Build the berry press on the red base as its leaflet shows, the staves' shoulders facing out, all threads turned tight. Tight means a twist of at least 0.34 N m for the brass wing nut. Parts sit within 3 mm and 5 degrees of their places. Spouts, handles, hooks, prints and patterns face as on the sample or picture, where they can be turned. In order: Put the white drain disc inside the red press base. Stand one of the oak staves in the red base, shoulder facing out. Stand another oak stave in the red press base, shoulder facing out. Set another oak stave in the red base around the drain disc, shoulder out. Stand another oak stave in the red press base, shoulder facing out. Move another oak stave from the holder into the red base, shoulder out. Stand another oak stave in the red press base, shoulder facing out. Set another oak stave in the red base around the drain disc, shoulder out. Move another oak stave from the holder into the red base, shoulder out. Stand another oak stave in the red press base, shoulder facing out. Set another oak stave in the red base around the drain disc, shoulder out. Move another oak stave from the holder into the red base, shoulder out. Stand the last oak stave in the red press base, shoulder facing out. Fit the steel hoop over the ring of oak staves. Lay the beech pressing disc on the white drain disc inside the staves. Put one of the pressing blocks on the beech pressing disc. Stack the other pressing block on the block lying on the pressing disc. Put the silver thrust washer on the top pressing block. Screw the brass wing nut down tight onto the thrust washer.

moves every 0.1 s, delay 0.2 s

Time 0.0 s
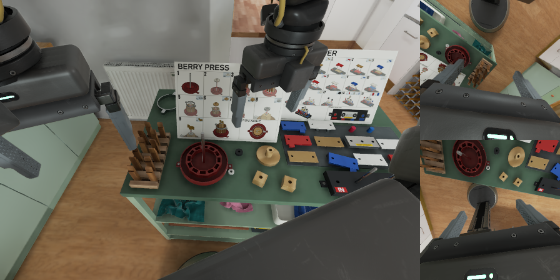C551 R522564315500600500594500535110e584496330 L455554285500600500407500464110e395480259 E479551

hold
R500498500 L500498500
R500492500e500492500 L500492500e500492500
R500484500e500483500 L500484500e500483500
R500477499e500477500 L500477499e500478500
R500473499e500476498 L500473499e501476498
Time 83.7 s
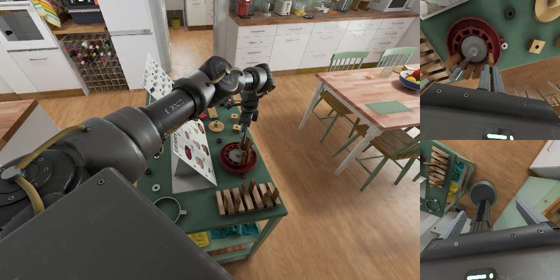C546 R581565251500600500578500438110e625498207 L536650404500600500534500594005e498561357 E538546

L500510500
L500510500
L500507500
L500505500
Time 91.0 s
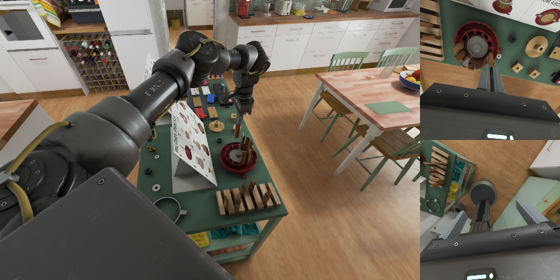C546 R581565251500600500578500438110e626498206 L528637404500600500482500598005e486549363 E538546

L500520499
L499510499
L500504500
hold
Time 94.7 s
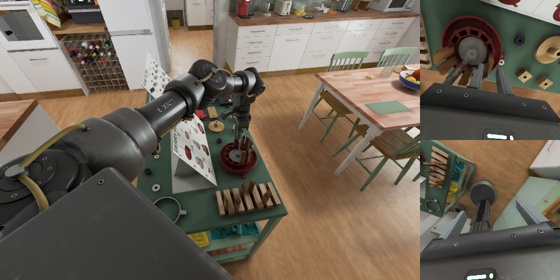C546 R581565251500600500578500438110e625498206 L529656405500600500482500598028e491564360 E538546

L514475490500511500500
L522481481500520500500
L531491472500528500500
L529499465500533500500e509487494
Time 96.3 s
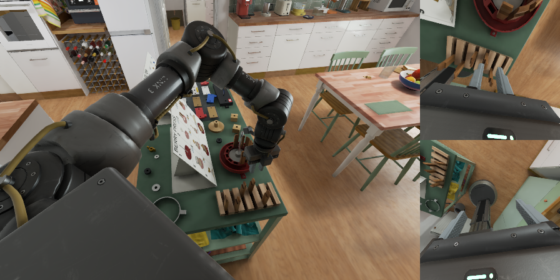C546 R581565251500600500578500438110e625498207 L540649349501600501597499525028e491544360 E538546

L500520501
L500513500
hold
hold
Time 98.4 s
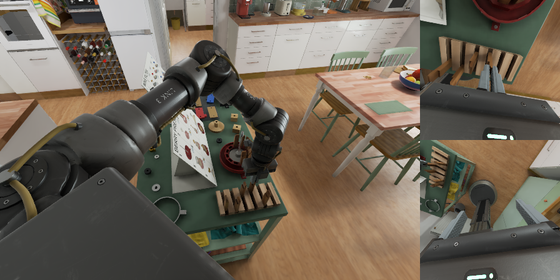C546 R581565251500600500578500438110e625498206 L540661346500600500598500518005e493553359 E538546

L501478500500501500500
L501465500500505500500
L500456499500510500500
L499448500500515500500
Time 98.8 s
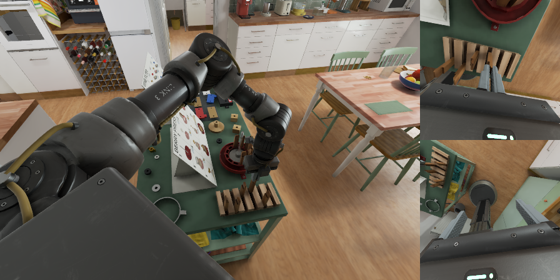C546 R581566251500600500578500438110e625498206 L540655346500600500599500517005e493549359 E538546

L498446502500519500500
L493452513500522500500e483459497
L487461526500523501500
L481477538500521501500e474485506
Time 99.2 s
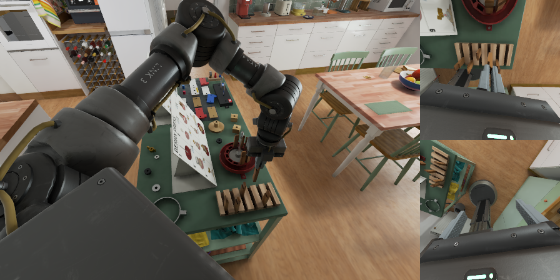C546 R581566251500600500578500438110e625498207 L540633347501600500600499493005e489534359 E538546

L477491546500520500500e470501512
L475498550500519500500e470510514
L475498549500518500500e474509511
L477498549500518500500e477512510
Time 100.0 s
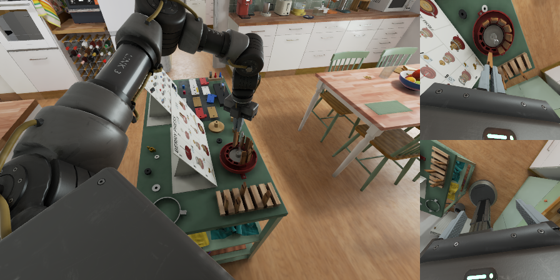C546 R581565251500600500578500438110e625498206 L522624384500600500579500439005e468530365 E538546

L505522532501512500500e518527501
L504532517
L502538506
L501539500e505529502
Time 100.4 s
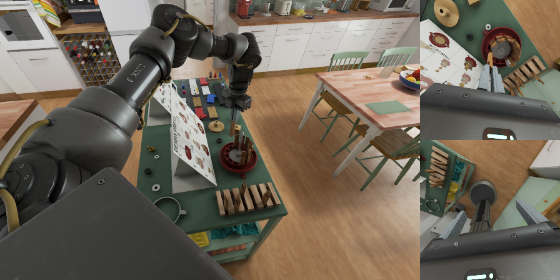C546 R581565251500600500578500438110e625498206 L522630401500600500565500424005e474537365 E538546

L500535499e502529503
L500526499
L500516500
L500508500
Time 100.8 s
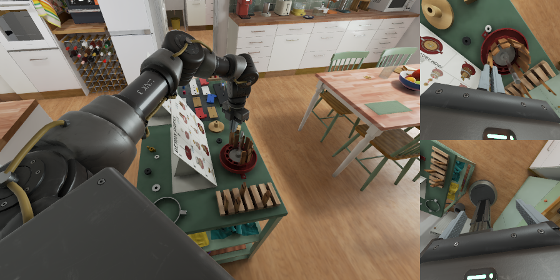C546 R581566251500600500578500438110e625498207 L522645401500600500565501424005e477550366 E538546

L500503499
hold
hold
hold
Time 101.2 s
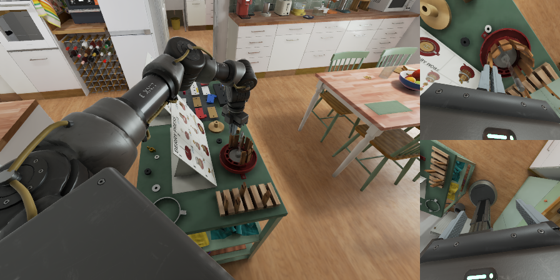C546 R581566251500600500578500438110e625498207 L522649401500600501565501424005e477553366 E538546

hold
L499501500
L499503500
L499505499
L500506499
L500508500
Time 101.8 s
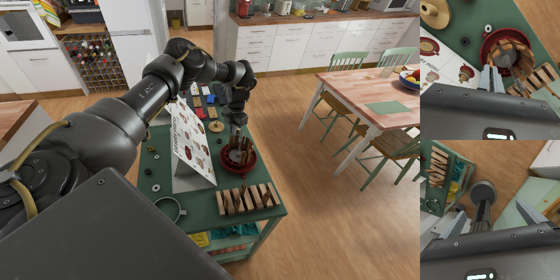C546 R581566251500600500578500438110e625498207 L522649401500600501565501424005e477554366 E538546

L500509500
L500510500
L500511500
L500509500
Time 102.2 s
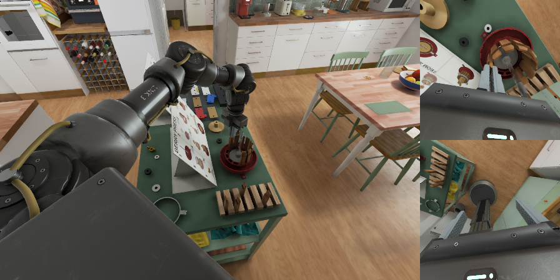C546 R581566251500600500578500438110e625498207 L522652401500600501565501424005e478556366 E538546

L500505500
hold
L500501499
hold
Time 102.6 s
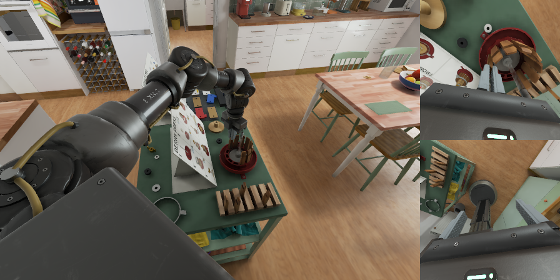C546 R581566251500600500578500438110e625498207 L522656401500600501565501424005e479559366 E538546

hold
L500501500499500500523
hold
hold
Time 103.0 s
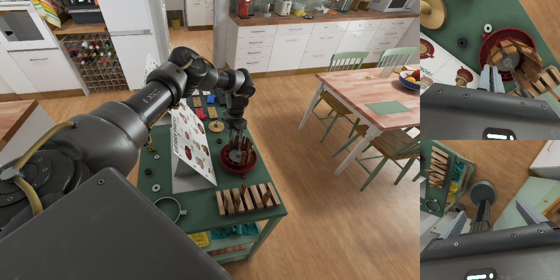C546 R581566251500600500578500438110e625498207 L522656401500600501565501424005e479559366 E538546

hold
hold
hold
L500498500
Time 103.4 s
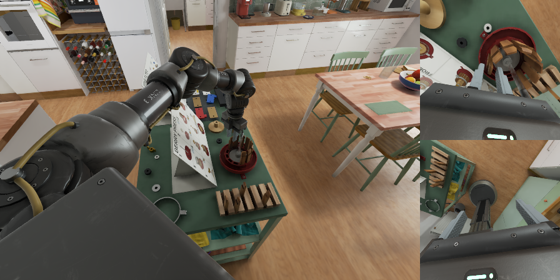C546 R581566251500600500578500438110e625498207 L522656401499600500565501424028e479559365 E538546

L500490500
L499481498
L496475489500495500500
L492477478500489500500
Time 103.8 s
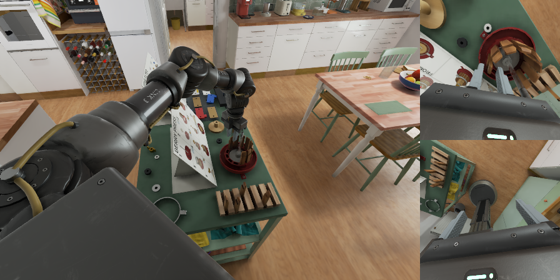C546 R581566251500600500578500438110e625498207 L522655401500600500565500424028e479558366 E538546

L492486464500481500500
L496496452500476500500
L504501446500473500500
L511502445499472500500
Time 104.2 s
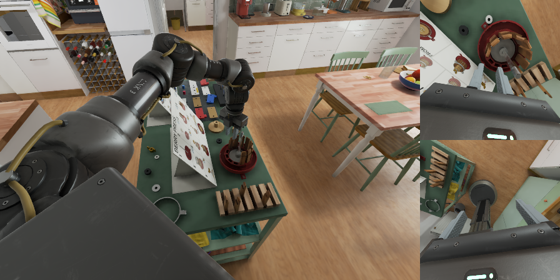C546 R581566251500600500578500438110e625498207 L519646392500600501576501435028e469551368 E538546

L514502444499472500500e510500498
L515502444499472500500e517496496
L515502443499472500500e521500496
L514504445499472500500
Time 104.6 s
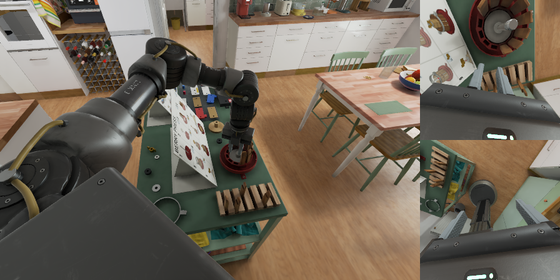C546 R581566251500600500578500438110e626498207 L522647372500600500594500465028e468553369 E538546

L512510454500476500500
L508520465499482500500
L505524482499490500500
L502526494
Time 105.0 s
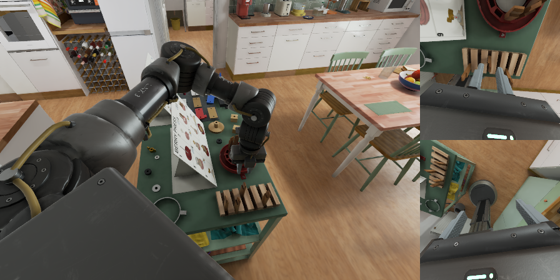C546 R581566251500600500578500438110e626498207 L529649347500600501600500508028e477556366 E538546

L500522500
L499516500
L500509500
hold
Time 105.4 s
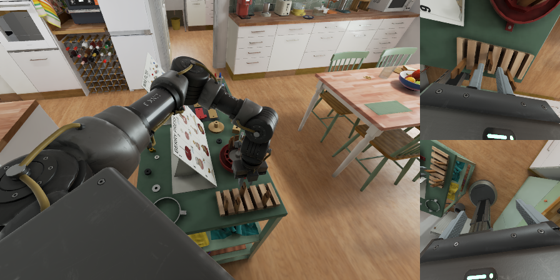C546 R581566251500600500578500438110e625498207 L530659342500600500599500517028e480564364 E538546

hold
hold
L499500501500500500472
hold
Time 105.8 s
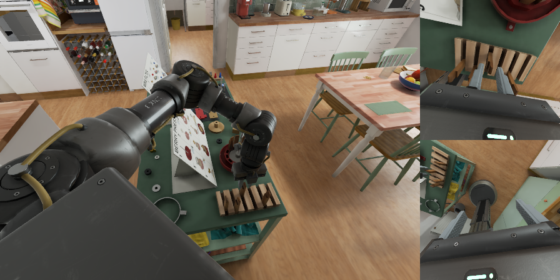C546 R581566251500600500578500438110e625498207 L530662342500600500599500517028e481566364 E538546

hold
hold
hold
hold
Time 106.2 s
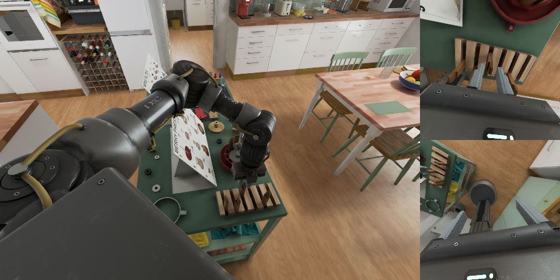C546 R581566251500600500578500438110e626498207 L530662342500600500599500517028e481566364 E538546

hold
hold
L500498500
L500490499
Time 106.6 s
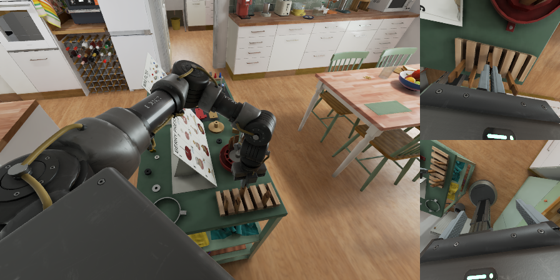C546 R581566251500600500578500438110e625498207 L530662342500600500599500517005e480566364 E538546

L500479499
Re500501500 L500468500500503500500e499471502
Re500502500 L500459500500505500500e501457501
L500451500500507500500e499452499
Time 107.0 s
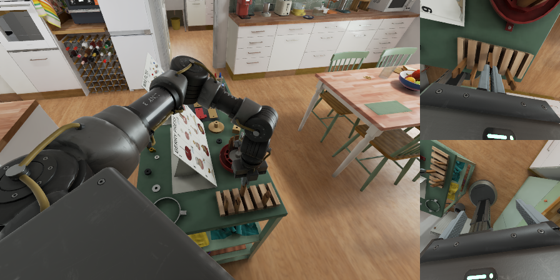C546 R581566251500600500578500438110e625498207 L530656342500600500599500517005e480563365 E538546

L500447501500509500500e497447496
L497450511500511500500e489453497
L494458523500512500500e482464499
L491475537500511500500
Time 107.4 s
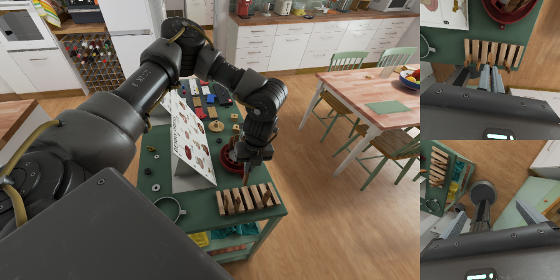C546 R581565251500600500578500438110e625498207 L530634343501600500600499505005e479543365 E538546

L489489547500510501500
L489497552500509501500
L490498552500509500500
L489498551501510499500
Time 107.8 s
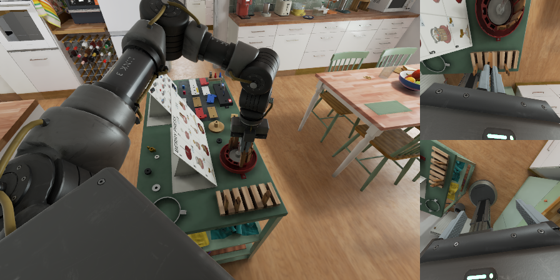C546 R581566251500600500578500438110e626498207 L526625359500600500599500489005e471533365 E538546

L489497550501510500500
L488497550501509500500
L489499548501509500500
L492511538501507500500
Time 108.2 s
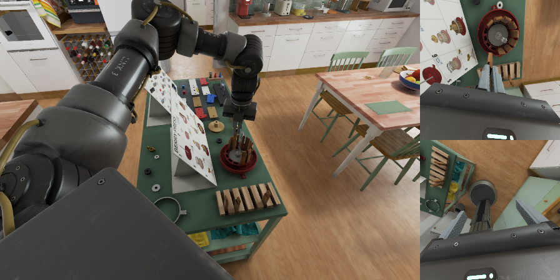C546 R581566251500600500578500438110e625498207 L521624381500600500597500475005e466533366 E538546

L495525526500505500500
L498535512
L499537504
L500536500501500500500
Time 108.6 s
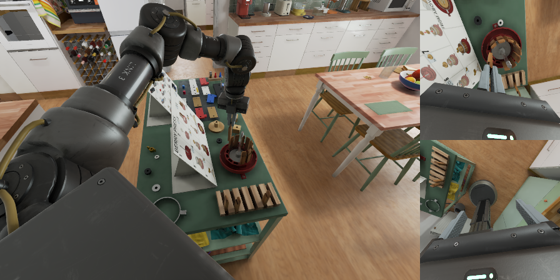C546 R581566251500600500578500438110e625498207 L518631395500600499594500467005e468537367 E538546

L500533499
L500524499
L500515499
L500507499
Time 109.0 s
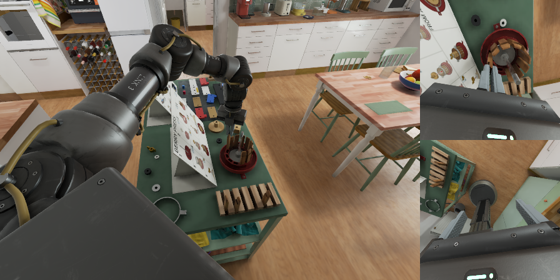C546 R581566251500600500578500438110e625498207 L518646395500600500594500466005e470547368 E538546

hold
L500500500
hold
hold
L500501500
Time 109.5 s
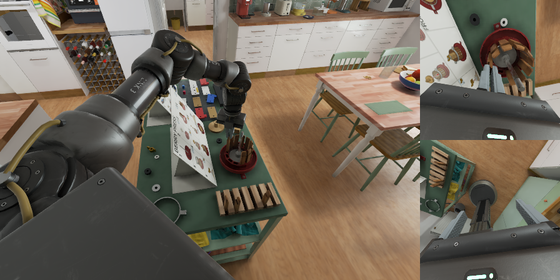C546 R581566251500600500578500438110e625498207 L518648395500600500594500466005e470550368 E538546

L500503500
L500505500
L499506499
L499508499
L500509500
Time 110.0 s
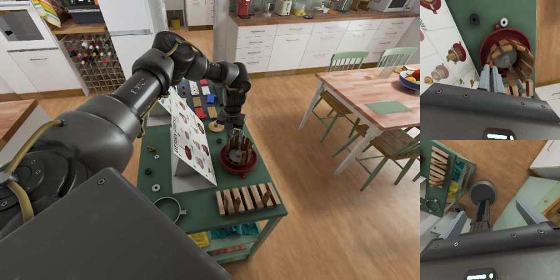C546 R581566251500600500578500438110e625498207 L518650395500600500594500466005e471551368 E538546

L500510500
L500510500
L500508500
L500505500
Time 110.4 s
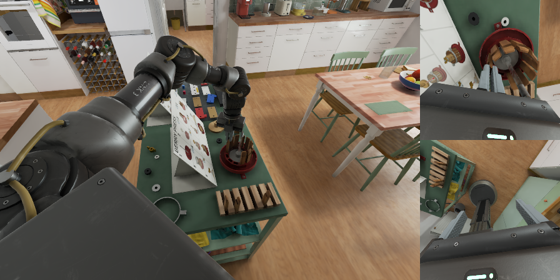C546 R581566251500600500578500438110e625498207 L518653395500600500594500466005e471553368 E538546

L500502500
hold
hold
hold
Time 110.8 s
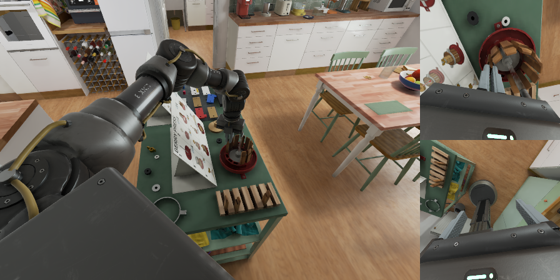C546 R581566251500600500578500438110e625498207 L518656395500600500594500466005e472555368 E538546

L500501500500500500523
hold
hold
hold
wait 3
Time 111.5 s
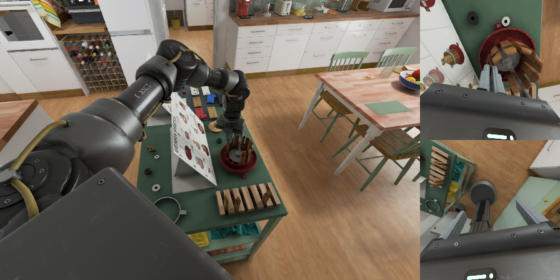C546 R581566251500600500578500438110e625498207 L518656395500600501594500466005e472555368 E538546

hold
L500494500
L500485500
L501477494500499500500
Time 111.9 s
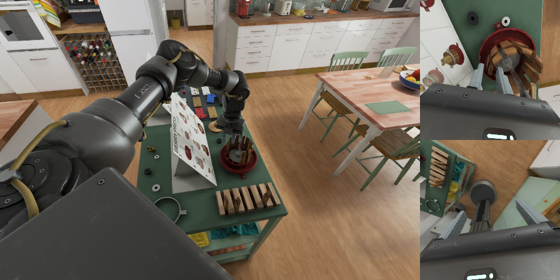C546 R581566251500600500578500438110e625498207 L518656395500600500594500466028e472555368 E538546

L501475484500497500500
L506481471500494500500e492484501
L512491459500491500500e501492499
L520499452499489500500e509499498
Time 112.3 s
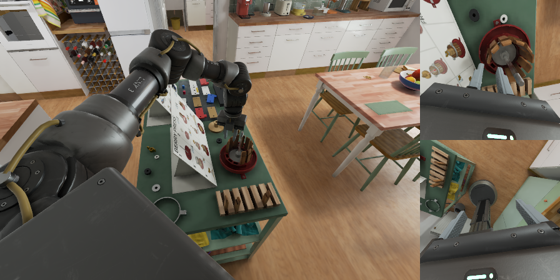C546 R581566251500600500578500438110e625498207 L518648392500600501595500468028e469550368 E538546

L526502451499488500500
L530502452499488500500
L531502451500488500500
L530502451500488500500
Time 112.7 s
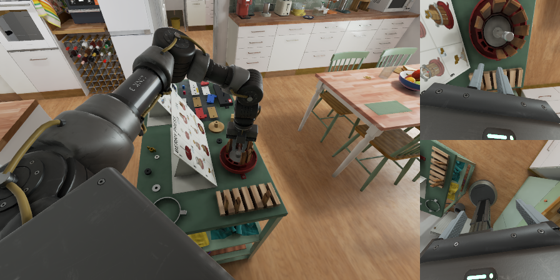C546 R581566251500600500578500438110e626498207 L528646371500600500599500485028e472548367 E538546

L530502451500488500500
L530501452499488500500e535506485
L530501452499488500500e537503482
L527506457500489500500
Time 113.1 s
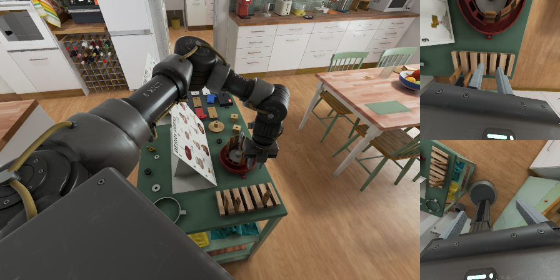C546 R581566251500600500578500438110e626498207 L541647351500600501600500503028e485552363 E538546

L522515466500491500500
L514523478500494500500
L506525492
L500524499
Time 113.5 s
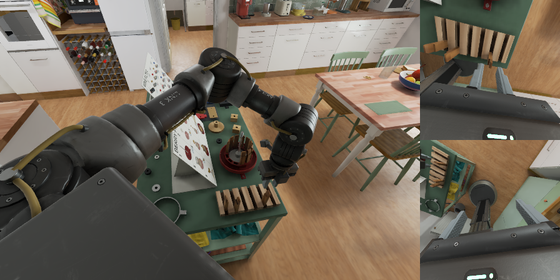C546 R581566251500600500578500438110e625498207 L551651334500600500598500518028e499555356 E538546

L499519501
L499513500
L500505500
hold
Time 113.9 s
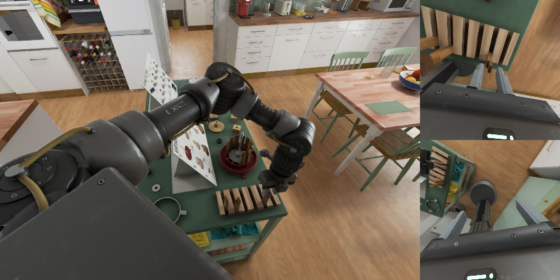C546 R581566251500600500578500438110e626498207 L552661333500600500598500519028e502563353 E538546

hold
hold
L499500500500500500472
hold
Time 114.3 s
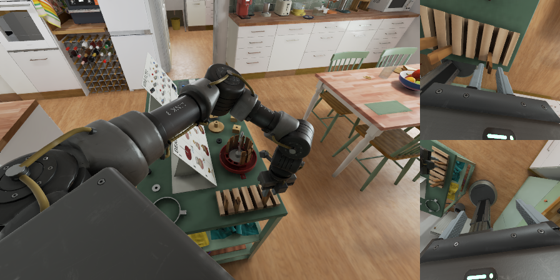C546 R581566251500600500578500438110e625498207 L552661333500600501598500519028e502564353 E538546

L500500500
hold
hold
hold
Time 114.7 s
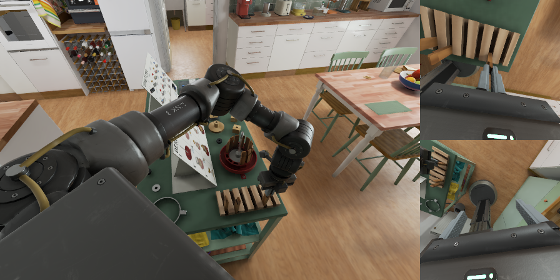C546 R581566251500600500578500438110e625498207 L552661333500600500598500519005e502564353 E538546

L500494500
L500484500
L500470500
L499458500e496468505
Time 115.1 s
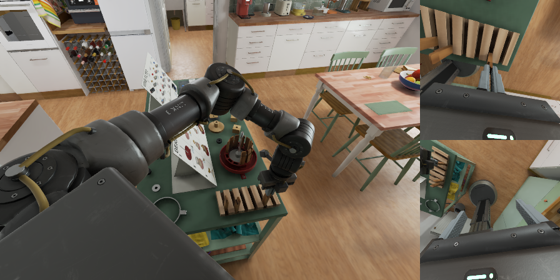C546 R581566251500600500578500438110e625498207 L552661333500600501598500519005e502563353 E538546

L499449500e496453502
L499444500499500500500e495448499
L494447508e488448500
L485458523e477458506
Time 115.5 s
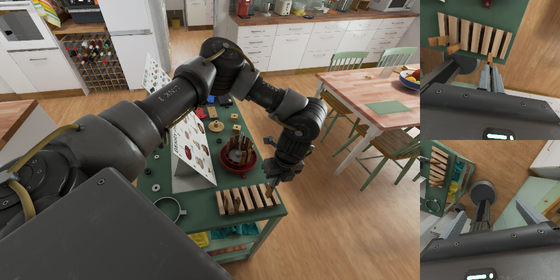C546 R581565251500600500578500438110e625498207 L552641333500600501598499519005e501550355 E538546

L477474537
L472488545
L470497549
L470499549
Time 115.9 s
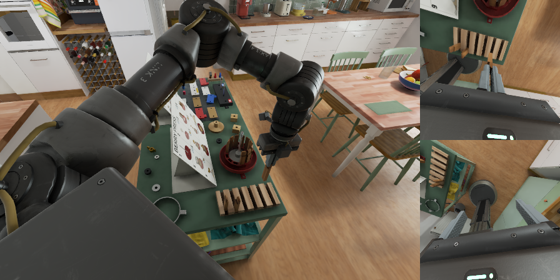C546 R581566251500600500578500438110e625498207 L545625344500600500598500519005e492533358 E538546

L471498548
L471498547e471496508
L471497546501501500500e473498507
L471497547e474503507
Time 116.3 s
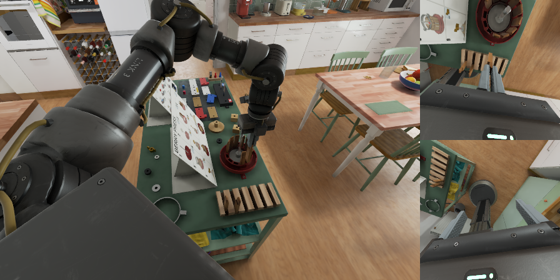C546 R581566251500600500578500438110e626498207 L532625364500600499598500519005e477533363 E538546

L473504544
L476514538
L484524526
L494533512
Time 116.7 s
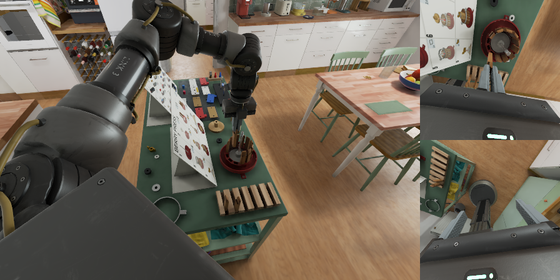C546 R581565251500600500578500438110e626498207 L520625384501600500598499518005e466533366 E538546

L499539502
L501540499
L500533499
L500522500
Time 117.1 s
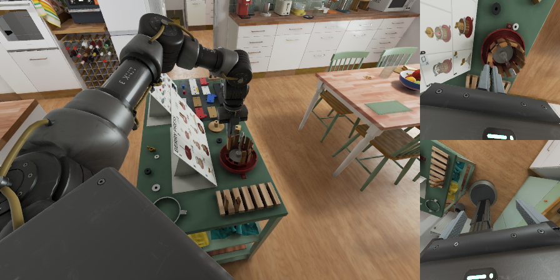C546 R581565251500600500578500438110e625498207 L517637389500600500598500518005e465542368 E538546

L500512500
L500505499
L500501499
hold
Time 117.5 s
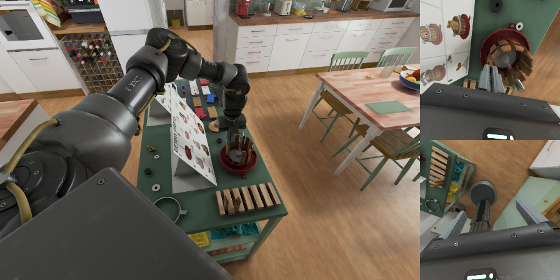C546 R581565251500600500578500438110e625498206 L517648389500600500598500518005e467549368 E538546

hold
hold
L499500500
L499501499
L499503499
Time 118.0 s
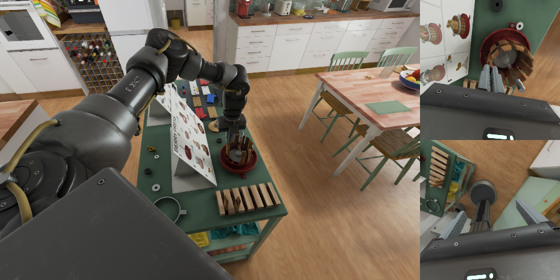C546 R581565251500600500578500438110e625498207 L517649389500600500598499518005e467549369 E538546

L500506499
L500508500
L500509500
L500510500e504504499
